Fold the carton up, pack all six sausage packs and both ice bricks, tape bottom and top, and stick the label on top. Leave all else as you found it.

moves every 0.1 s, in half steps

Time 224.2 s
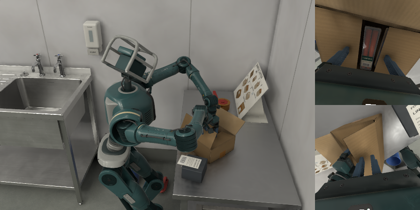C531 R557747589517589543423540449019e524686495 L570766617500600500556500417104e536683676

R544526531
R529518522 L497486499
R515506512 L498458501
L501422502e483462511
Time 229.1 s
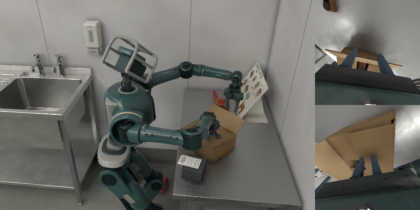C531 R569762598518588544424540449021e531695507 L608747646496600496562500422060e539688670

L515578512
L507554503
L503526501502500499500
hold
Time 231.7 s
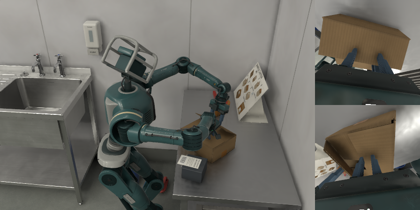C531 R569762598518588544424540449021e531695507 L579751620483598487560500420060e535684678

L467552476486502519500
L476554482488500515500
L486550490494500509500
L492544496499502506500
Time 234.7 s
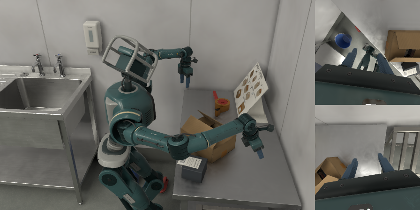C531 R609725515540590519521511403060e515687485 L538718679500600500542500409060e484688725

R497500406481474496500
R496502433486480497500
R498500465
R499500488497498499500
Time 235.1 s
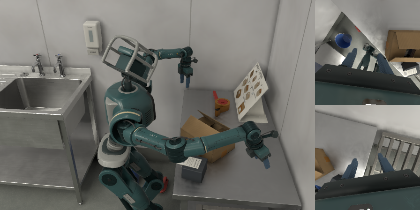C531 R608725500539591515536500407060e513688482 L538718679500600500542500409060e484688725

hold
hold
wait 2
L497500499
L497498499
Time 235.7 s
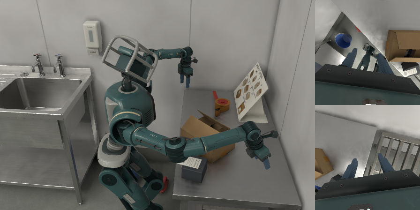C531 R608725500539591515536500407060e513688482 L538718679500600500542500409060e484688725

hold
hold
hold
B500500502
B501501507
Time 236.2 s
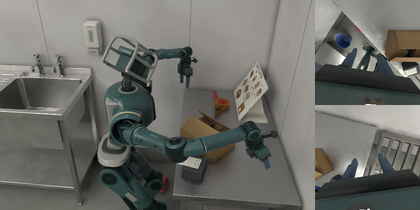C531 R608725501539591515536500407060e513688482 L538718679500600500542500409060e484688725

B503503516
B504504525
B505505533
B506506540
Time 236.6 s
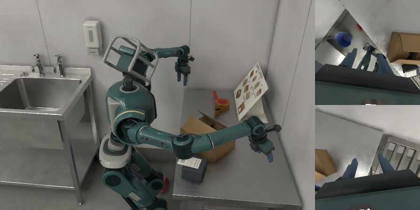C531 R616725513538591518542500409060e522688488 L533718686500600500548500412060e476688729

B507507548
B508508555
B509509562
B510510567
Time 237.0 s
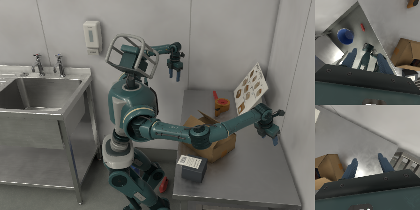C531 R630725544535591524556500417060e542688505 L521718702500600500561500421060e458688734

B511511572
B512511575
B512512579
B512512582
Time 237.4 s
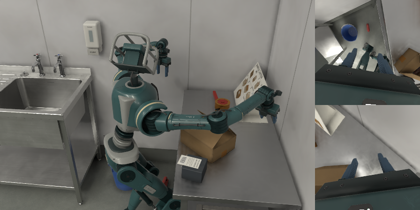C531 R642725590529591531573500432060e565688532 L500718720500600500577500437060e432688738

B512513583
B512513583
B512513583
B512512583
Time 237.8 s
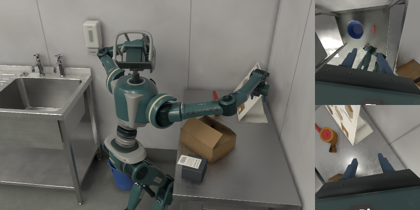C531 R643725637521591536586500449060e582688568 L477718733500600500589500455060e402688734

B512512581
B511511577
B511511573
B510510569
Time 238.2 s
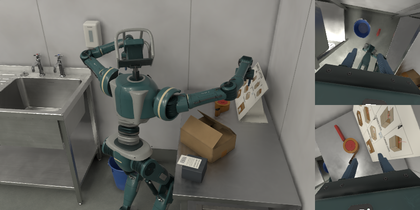C531 R631725691511591540596500473060e589688604 L445718740500600500598500480060e376688724

B509510564
B509509558
B508508551
B507506544
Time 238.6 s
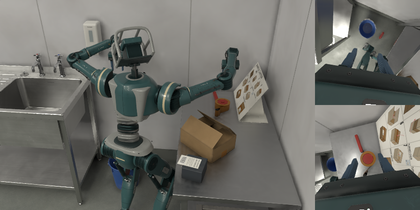C531 R615725726504591542600500491060e589688633 L423718741500600500600500498060e358688713

B505505536
B504504528
B503503520
L500500500 B502501512
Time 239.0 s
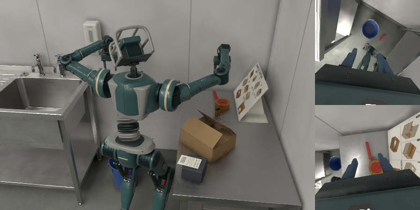C531 R605725740501591542600500499060e587688646 L413718740500600500600500506060e350688706

hold
hold
hold
hold
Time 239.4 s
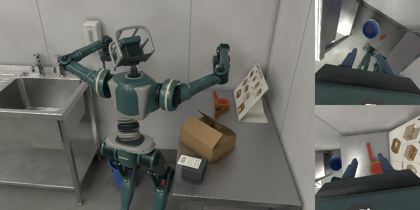C531 R604725743500591542600500500060e587688647 L412718740500600500600500507060e350688706

R503526498
R506556494500502500500
R511590491
R514612488500502500500
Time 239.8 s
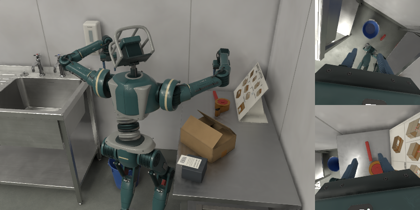C531 R604733742500591542600500500060e589693645 L412718740500600500600500507060e350688706

R514624486500502500500
R513622487500504500500
R511598491
R507570493
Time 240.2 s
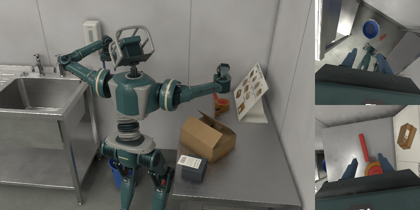C531 R607761739501591542600500498060e590703643 L412718740500600500600500507060e349688706

R504536495
hold
R500500500
hold
R500502500
